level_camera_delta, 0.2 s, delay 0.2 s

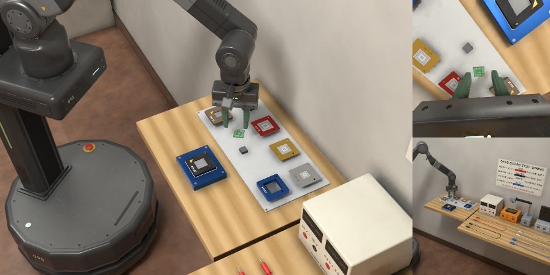R 23 998 997, 0 100 0, -99 0 15, 40. Camera 1054, -4 72 69, 100 5 0

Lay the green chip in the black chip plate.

R508530509500506499500
